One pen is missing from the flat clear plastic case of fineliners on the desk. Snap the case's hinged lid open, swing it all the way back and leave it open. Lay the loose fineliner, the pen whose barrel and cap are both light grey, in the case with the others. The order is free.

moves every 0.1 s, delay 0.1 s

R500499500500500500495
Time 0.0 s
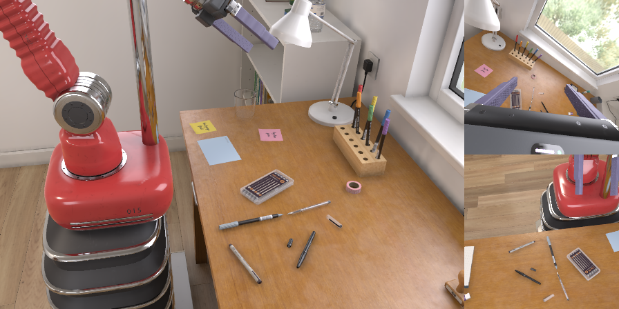C535 R524606519576565503538460417128

R504506500494494502500
R509517500483485505487
R514527500475477508500
R515533500472473509500
R515536500472470510490
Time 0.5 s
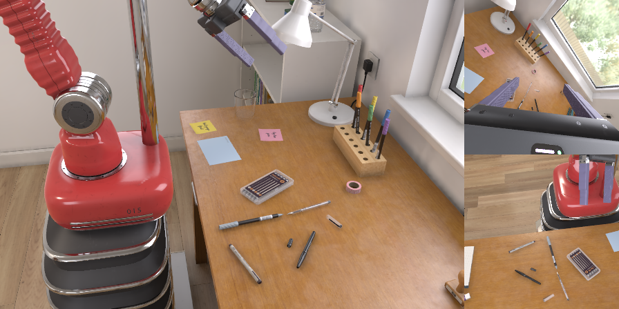C535 R528614519570571503559445441115

R514537500472467510500
R513539499473465510492
R512540499474464510500
R511540499475464510494
R509541500477462510500
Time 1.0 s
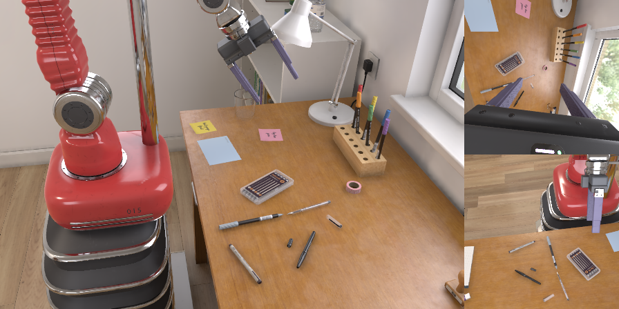C535 R535635519554584502583447516097

R507542500479461511500
R505542499481461511500
R504543499482460511500
R502543499484459511500
R500544499486458511500
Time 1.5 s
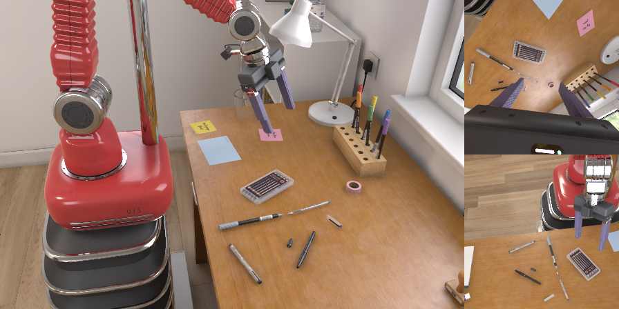C535 R538661519532595502547483586095

R499544498488457511500
R497546498489456511500
R495546499491455511500
R493546499493455511500
R491545499495456511500
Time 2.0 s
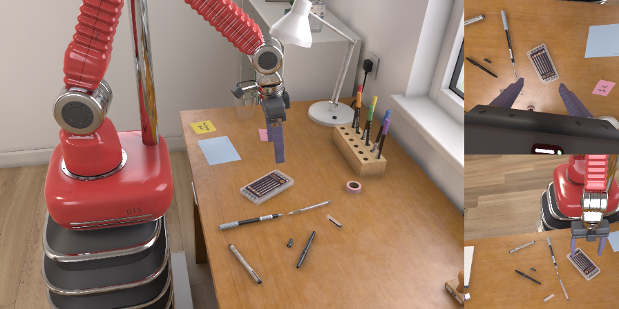C535 R537683518513599501479502598095

R492537499497464509500
R493526499499474507500
R496512499499486503500
R499503500
R500499501500500500500
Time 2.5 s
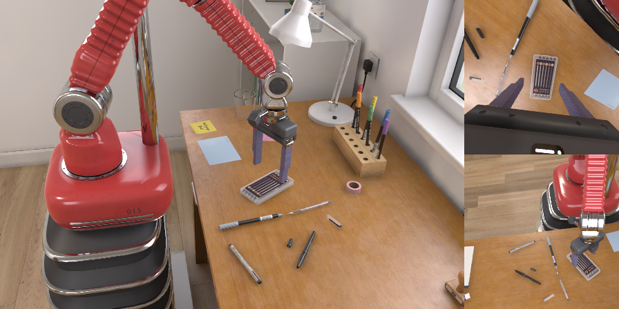C535 R533698518500600500435500576095

hold
hold
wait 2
R500498500
hold
R500498500
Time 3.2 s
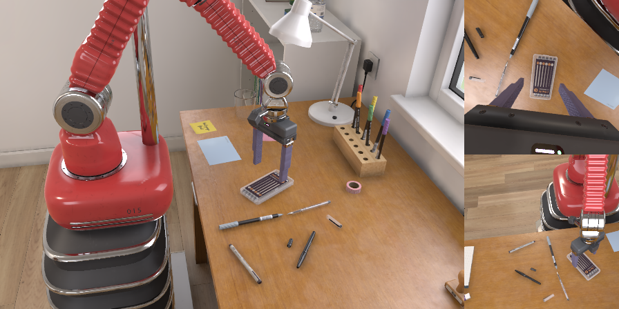C535 R533697518500600500436500576095

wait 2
R500500500
R499506500
R498513500500499500500
R498519500
R499522500500499500500
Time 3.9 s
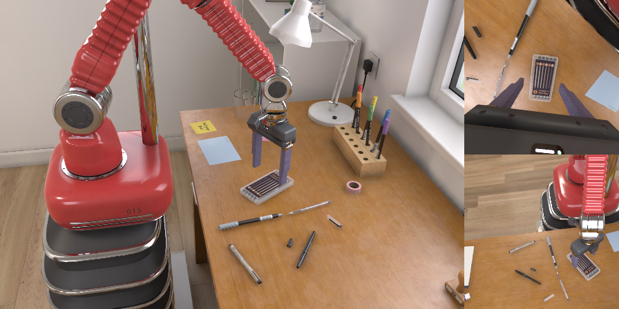C535 R533702518500600500435500576095

R500519500
R499514500
R499506500
hold
hold
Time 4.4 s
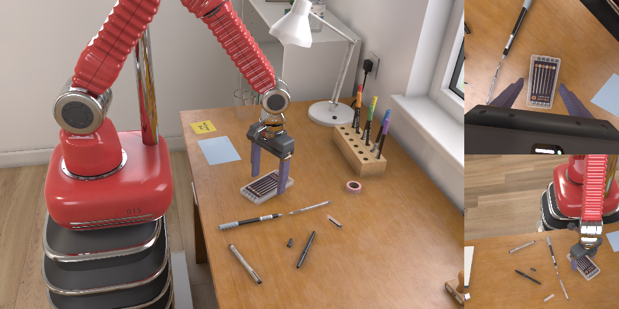C535 R533709518500600500435500576095

R500499500
R500502500
R500504500
R500505500
R500504500
R500505500
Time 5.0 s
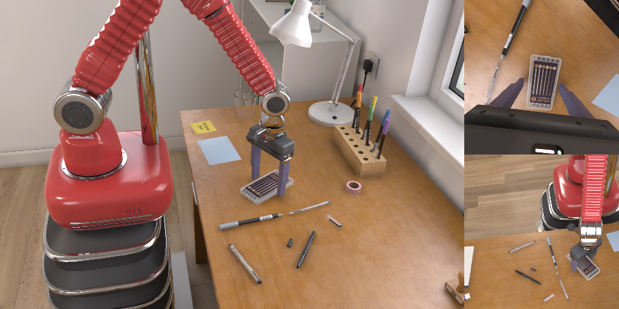C535 R533711518500600500435500576095

R500505500
R500505500
R500505500
R500505500
R500499500
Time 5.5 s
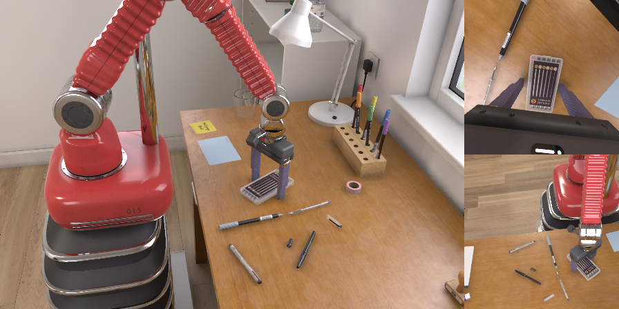C535 R533713517500600500435500576094

hold
hold
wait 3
R500498500
R500496500500499500460
R500496500500499500460
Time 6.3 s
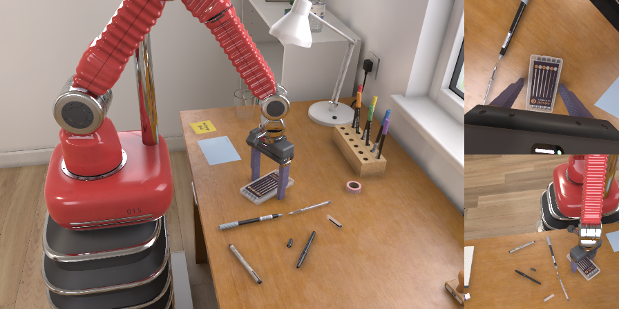C535 R533713517500600500435500576095

R500498500500500500460
R500499500500501500460
R500499500500500500460
R500499500500500500460
R500499500500500500490
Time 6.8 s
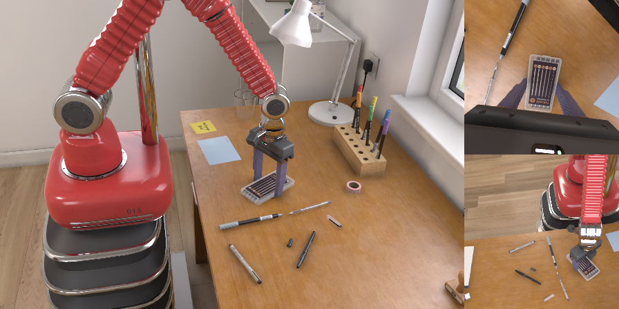C535 R533712517500600500434500575075

R500499500500500500490
R500499500500500500490
hold
hold
hold
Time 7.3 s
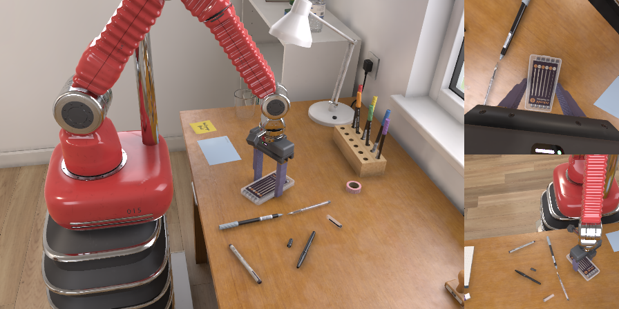C535 R533712517500600500434500575075

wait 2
R500492501500507500500
R499486501500517500500
R498486502500529500500
R497491502500538500500
R497495503500543500500
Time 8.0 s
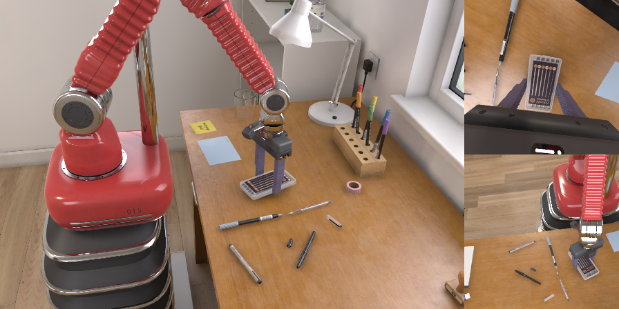C535 R532708518500600500460500592075

R497497503500544500500
R497498504500544500500
R498499503500544500500
R498499503500544500500
R497499503500544500500
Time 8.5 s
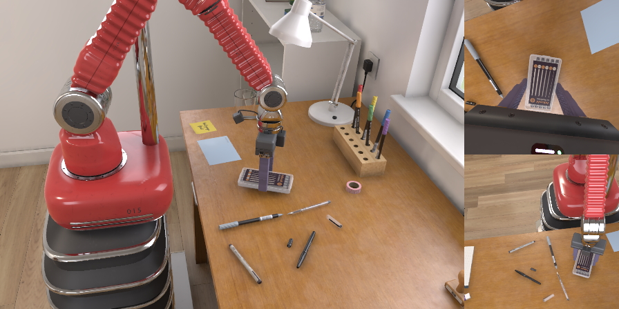C535 R531708519500600500538500592075

R497498503500544500500
R497499503500544500500
R497499503500544500500
R497499503500544500500
R497498502500544499500
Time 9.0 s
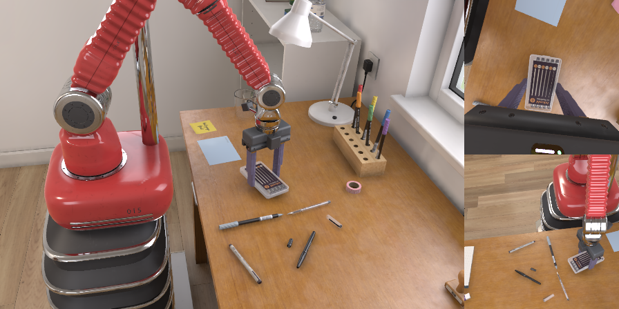C535 R529708521500600500590500544075

R497499502500544499500
R497499503500544500500
R497501503500544500500
R497503503500544500500
R497506503500541500500
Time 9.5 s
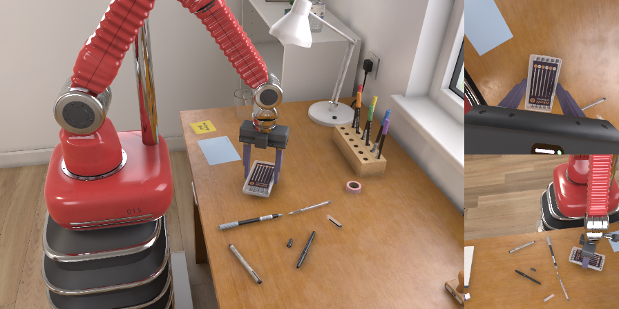C535 R528708522500600500594500466075

R499509502500528500500
R500510501500514500500
R500506500
R499501500500501500515
hold
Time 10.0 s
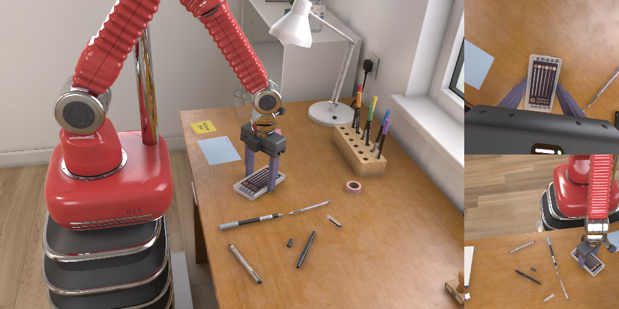C535 R527712523500600500571500430075

R500499500500500500500
hold
hold
hold
hold
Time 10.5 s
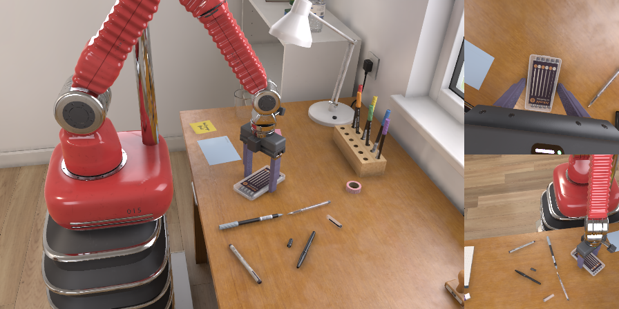C535 R527712523500600500571500430090

hold
R508489508504500496500
R514481515508500492500
R513482514511500490500
R508490509512500489500
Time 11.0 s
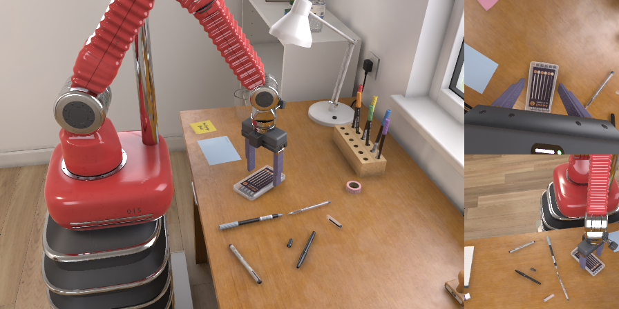C535 R531707528509599509571500430090

R504494505511500489500
R503495503510500490500
R503495502509500491500
R503496503509500491500
R502497503509500492500
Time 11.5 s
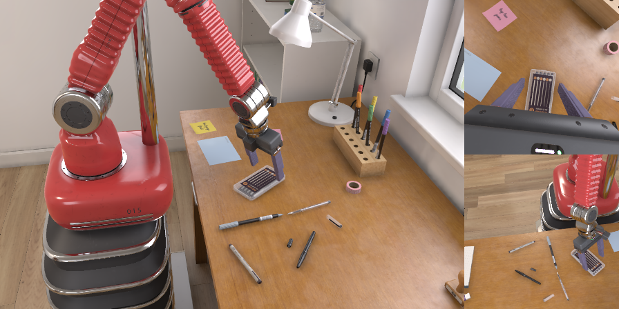C535 R533705529525594525571500430090

R503497503509500491500
R503496503509500491500
R503496503510500490500
R503496504512500488500
R504497504514500486500
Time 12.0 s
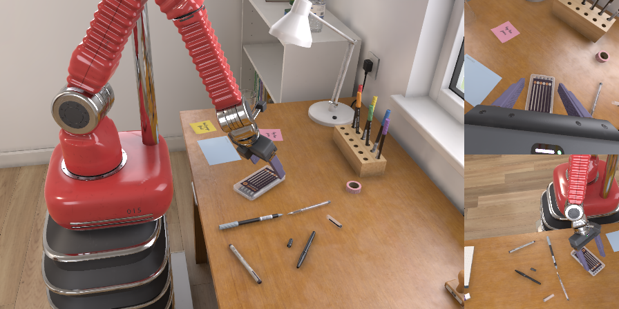C535 R534704531539583540571500429090

R504498503516500484500
R505501503518500482500
R504504503519500481500
R503509502517500483500
R501512501514500486500
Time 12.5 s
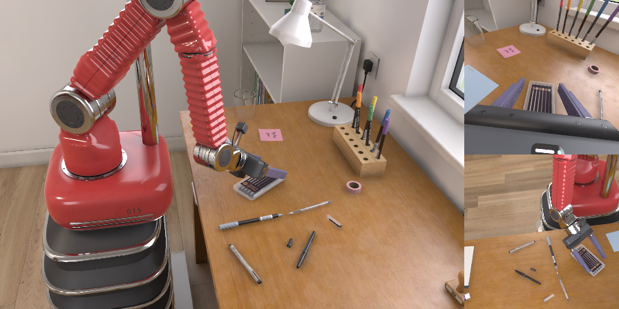C535 R536705532560553560571500430090

R500508501508500492500
hold
hold
hold
R500501500
R500503500
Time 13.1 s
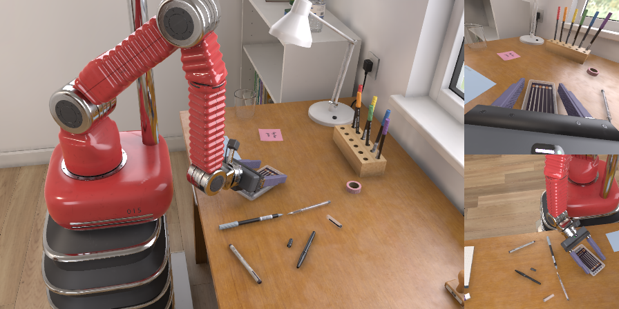C535 R536708532564541565571500429090

R500504500
R500505501
R500505500
R500505500
R500499500
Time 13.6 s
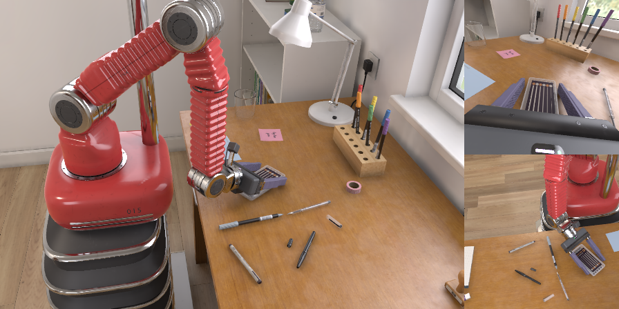C535 R536711532565540565571499430089

hold
hold
hold
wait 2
R498497499502500498500
R497494498505500495495
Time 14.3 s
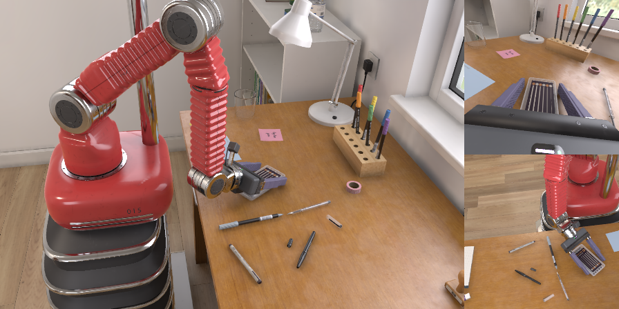C535 R537710532564541565571500430090

R497492497507500493500
R497491497507500493493
R497492497506500494500
R499494498505500495500
R503498503504500496500
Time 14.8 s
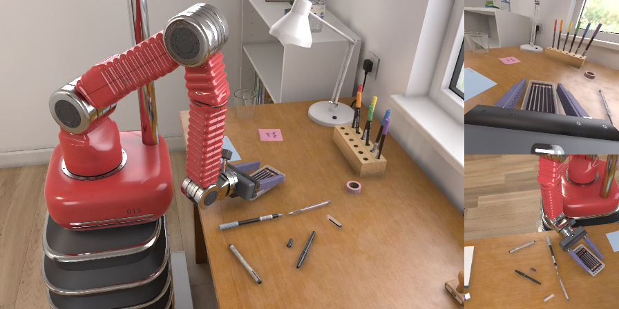C535 R535707531568528568571500429083

R507500508503500497500
R510500511
R510500511
R507499507
hold
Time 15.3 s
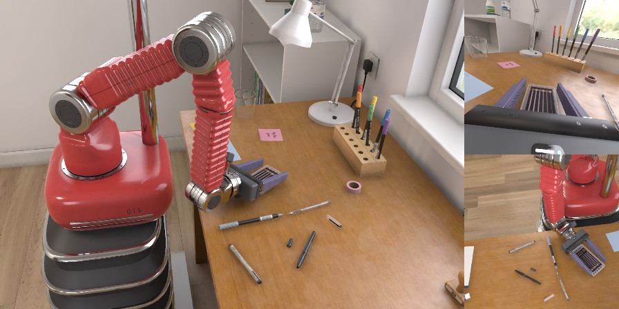C535 R538707534569522569571500430083

hold
R500499500500500500460
R500499500500500500460
R500499500500500500460
hold
R500499500500500500460
R500499500500500500490
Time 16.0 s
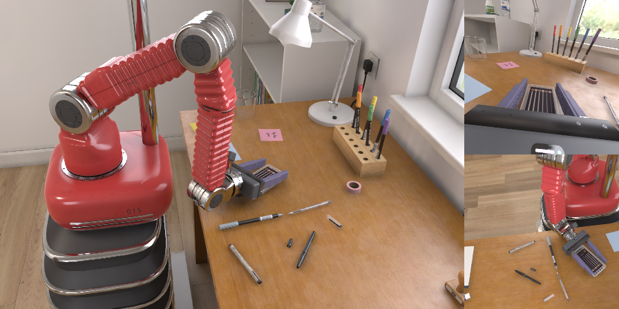C535 R539707535569522569571500429075

R500499500500500500490
R500499500500500500490
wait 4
R499497500494500506500
R499495499488500512500
R498494499483500516500
R497494499481500518500
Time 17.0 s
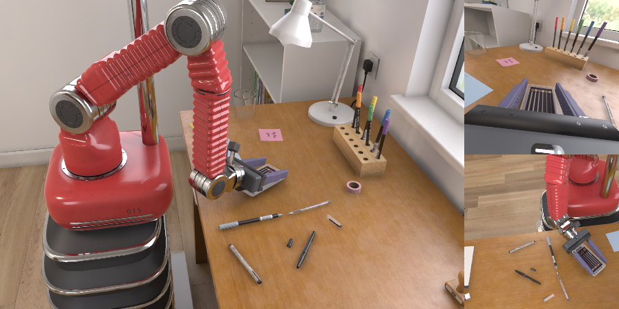C535 R539706535566536566571500429075

R497494499479500519500
R497495498477500519500
R498496498477501517500
R498498498480501515500
R498499499483501513500
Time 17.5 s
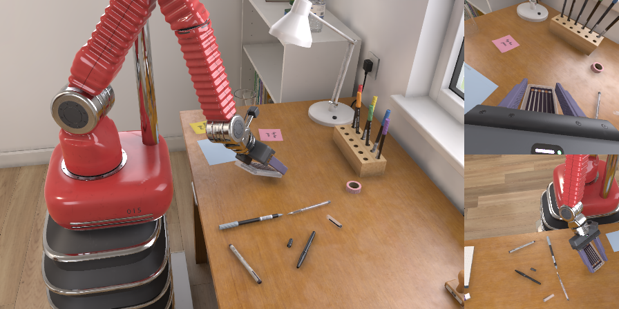C535 R537704534546578542571496430074

R499499499486501510500
R499500499489501508500
R499500499491501507500
R499500499492501506500
R499500499493501505500
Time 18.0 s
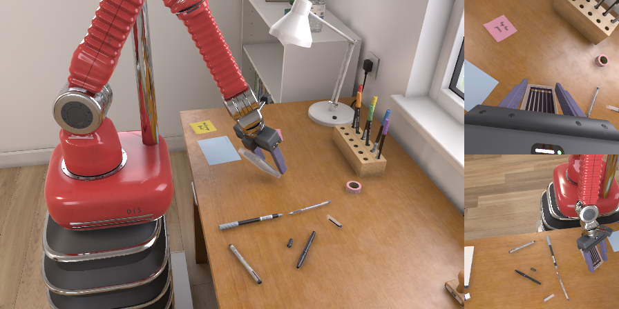C535 R537704534535590526571492430074

R499501499493501505500
R499500500493501505500
R498501500493501505500
R498501499493501505500
R499501499493501506500
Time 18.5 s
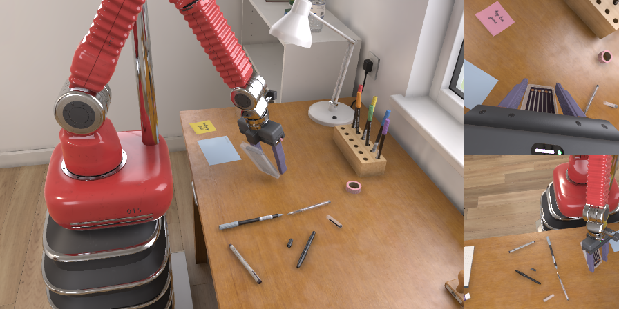C535 R537705534528595514570490430074

R499502499491501508500
R498503498489502510500
R499503497487502510500
R499504497487502511500
R499504497488502510500
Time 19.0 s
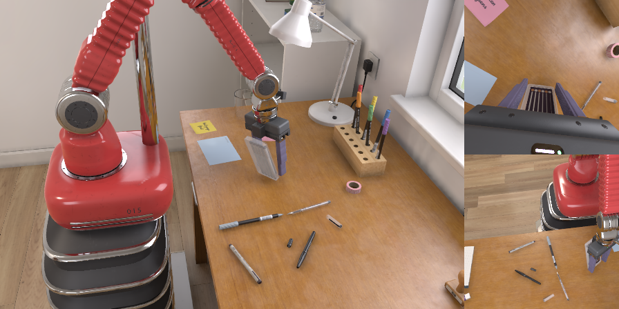C535 R536707533513599496571488430074

R499502498492502507500
R499500499496501503500
R500499500499500501500
hold
hold
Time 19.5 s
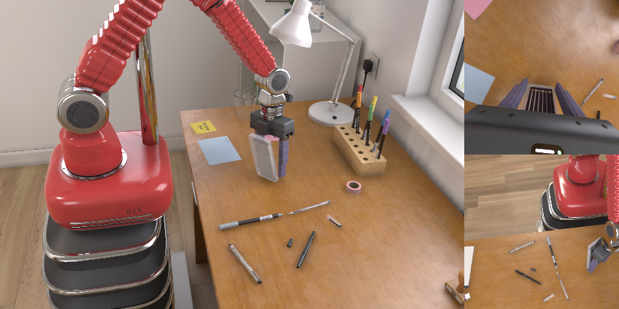C535 R536708532504599486570487430074

R500500500
R500502500
R500504500
R500505500
hold
hold
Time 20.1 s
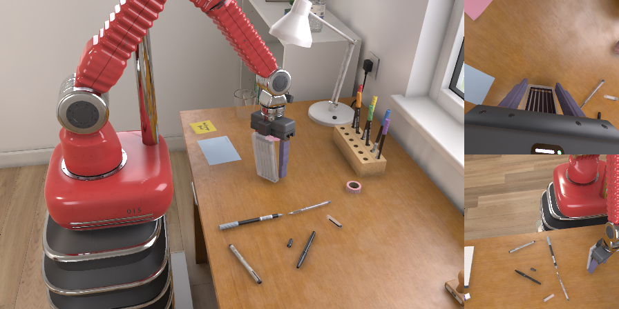C535 R536709533503599486570488430074

hold
hold
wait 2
R500503501501500498500
R501503502502499497500
R503503504503499496500
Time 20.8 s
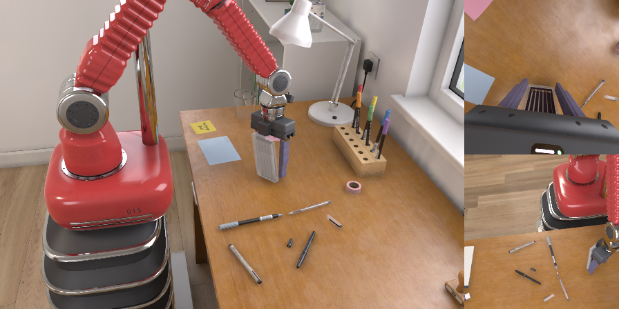C535 R536709533504599487570488430074

R504502505504500495500
R504502505505500494500
R504503505505499494500
R504503505505499494500
R504503505505500494500
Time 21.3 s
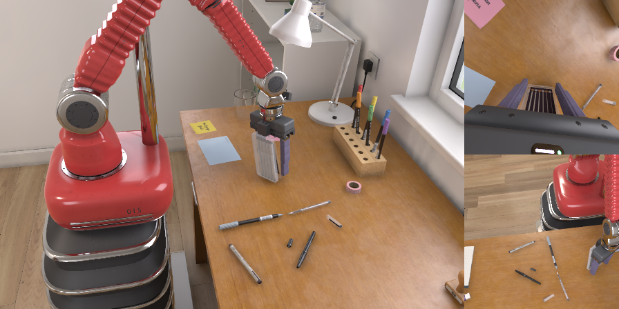C535 R539708535511599494571488430074

R503503503
hold
R500505501501500498500
hold
hold
R500496501506499496500
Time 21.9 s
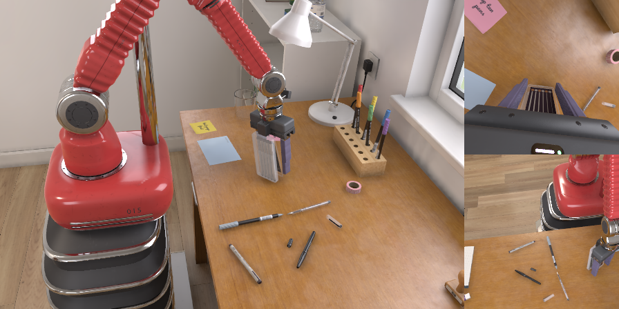C535 R539708536513599497571488430074

R501494502511499493500
R501493500513499492500
R500494500511499493500
R500494499510499493500
R499495499509499494500
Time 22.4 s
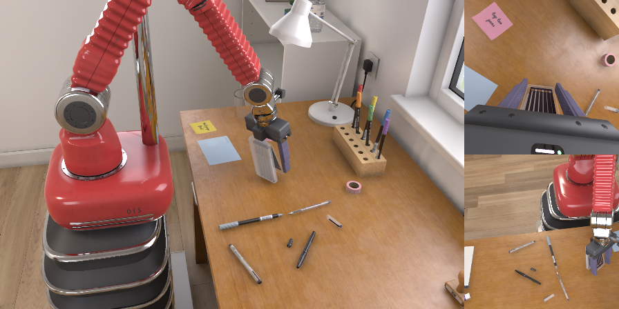C535 R540705537524596514571493430074

R499495499508499495500
R500495500508500495500
R500495499508500494500
R499495499509499494500
R500494500510499493500
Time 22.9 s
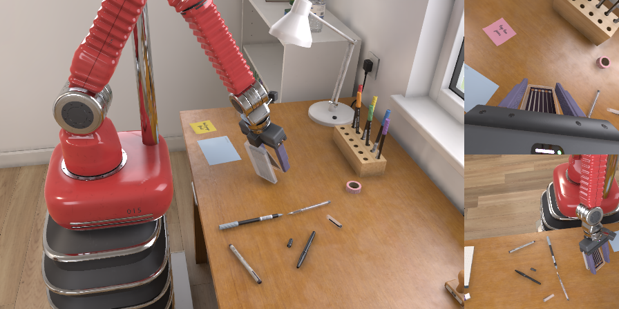C535 R539703536533590528571496429074

R501493500512500492500
R501493500513500490500
R501492500514499488500
R502492500516499485500
R501492499518500483500
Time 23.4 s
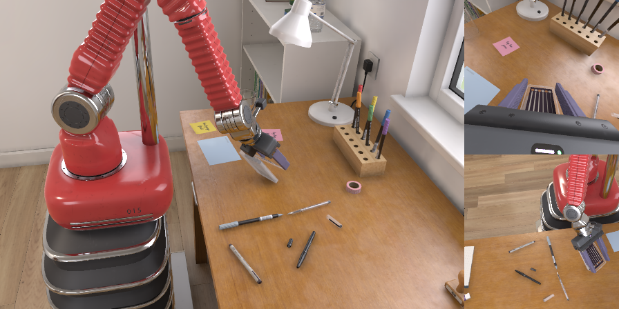C535 R539700536549572550571500430074

R499494498519500482500
R498497498519500481500
R498500498519500481500
R498504499519500482500
R499506499517500484500
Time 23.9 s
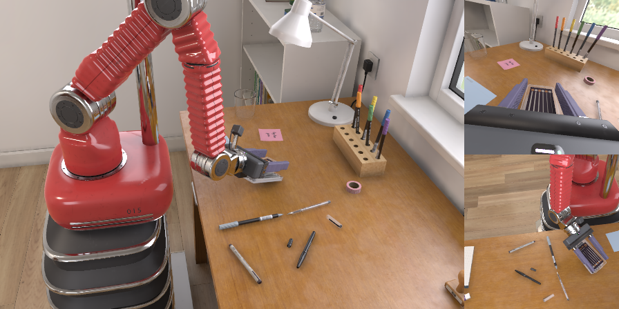C535 R539699534566537566571500429074

R499507500514500486500
R499506501511500490500
R500503501506500494500
hold
hold
